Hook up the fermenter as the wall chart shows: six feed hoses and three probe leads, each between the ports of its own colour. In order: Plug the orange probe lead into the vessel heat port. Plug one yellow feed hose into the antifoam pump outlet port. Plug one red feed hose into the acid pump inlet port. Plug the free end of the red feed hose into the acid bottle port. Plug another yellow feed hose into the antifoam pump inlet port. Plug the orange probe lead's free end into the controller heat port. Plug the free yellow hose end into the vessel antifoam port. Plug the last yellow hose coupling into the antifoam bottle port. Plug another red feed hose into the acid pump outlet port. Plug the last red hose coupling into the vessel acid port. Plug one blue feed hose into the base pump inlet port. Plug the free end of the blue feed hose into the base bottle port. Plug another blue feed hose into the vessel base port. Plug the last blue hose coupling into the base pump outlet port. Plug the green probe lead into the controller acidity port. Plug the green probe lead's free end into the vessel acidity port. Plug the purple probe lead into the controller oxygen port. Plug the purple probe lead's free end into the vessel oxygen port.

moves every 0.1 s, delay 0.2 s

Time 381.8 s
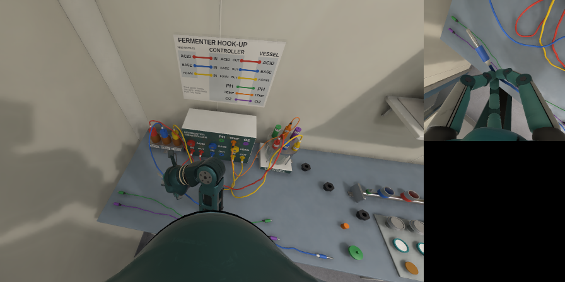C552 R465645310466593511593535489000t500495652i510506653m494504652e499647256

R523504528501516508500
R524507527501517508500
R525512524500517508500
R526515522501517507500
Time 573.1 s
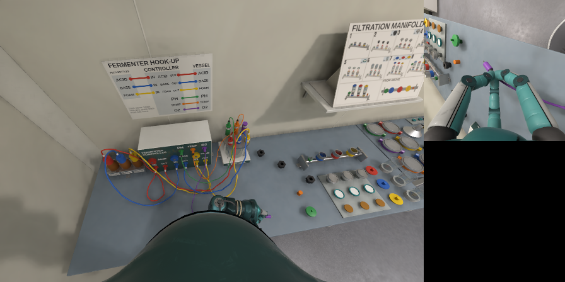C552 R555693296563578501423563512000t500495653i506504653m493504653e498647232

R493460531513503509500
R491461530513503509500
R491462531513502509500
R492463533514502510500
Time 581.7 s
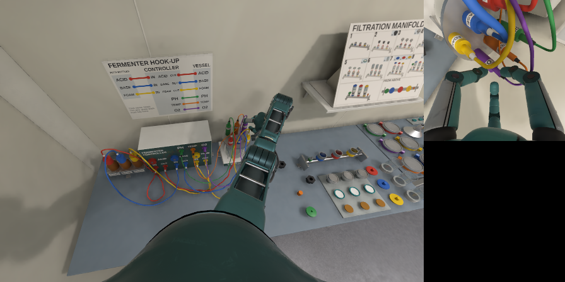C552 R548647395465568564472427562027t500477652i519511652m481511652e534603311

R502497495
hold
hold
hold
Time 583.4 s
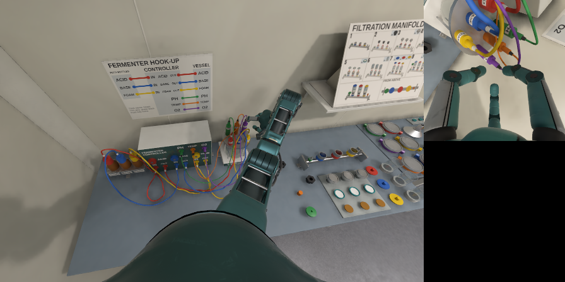C552 R551639390465568564472427562037t500473653i523513652m477513652e535604309

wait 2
R509494501
R519487501500500499500t500497500i503502500m498501500
R528483498t500491500i508504500m493504500
R533484494501500499500t500486500i512507500m488507500
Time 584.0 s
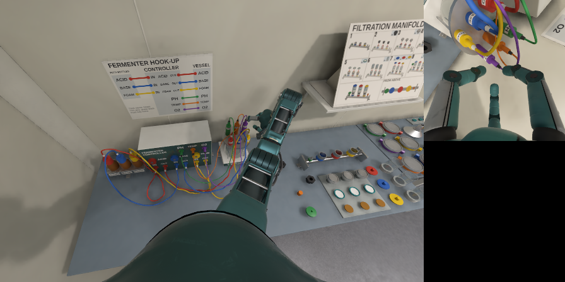C552 R552638390464568564472427562037t500473653i523513652m477513652e537603309

R537487486t500484500i515508500m485508500
R537491480500500500500
R535494477499500501500
R534495476
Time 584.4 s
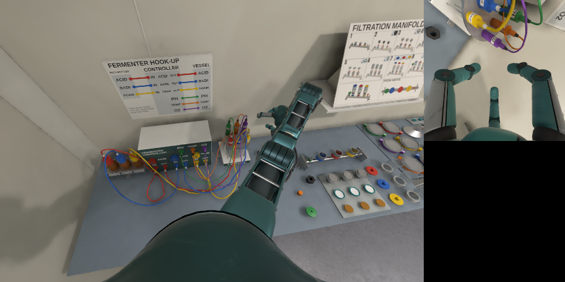C552 R566632387465568565471427562063t500460653i534520652m466520652e544595308

R528497479
R521498484
R511499491
hold
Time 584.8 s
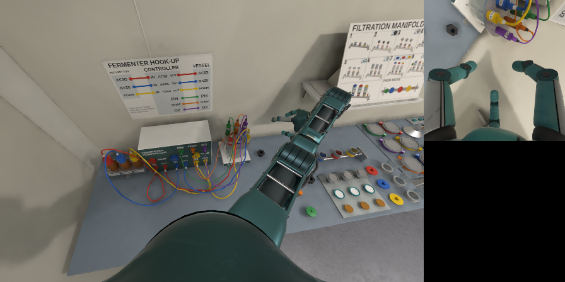C552 R580630378465568564472427562075t500454653i540523652m460523652e553591303

hold
R499500501
hold
hold
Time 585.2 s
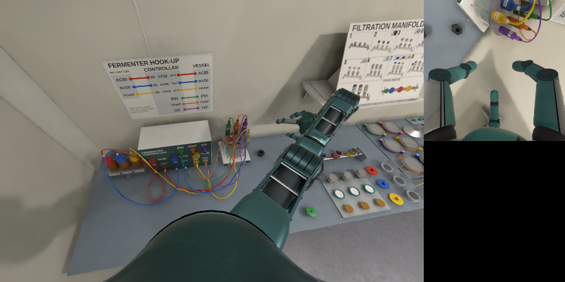C552 R584629375465568564472427562075t500454653i540523652m460523652e555591302

hold
hold
hold
hold
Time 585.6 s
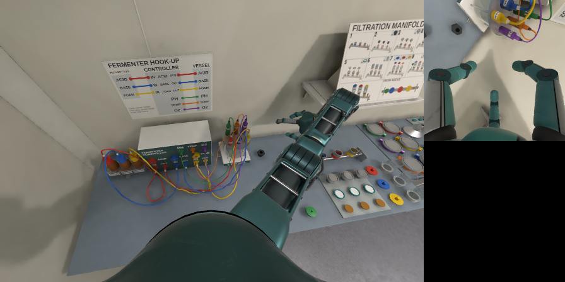C552 R584629375465568564472427562075t500454653i540523652m460523652e555591302

hold
hold
hold
hold
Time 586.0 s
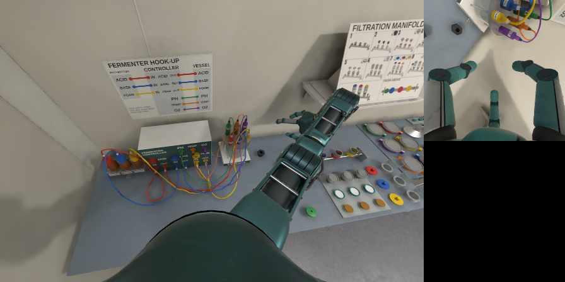C552 R584629375465568564472427562075t500454653i540523652m460523652e555591302

done
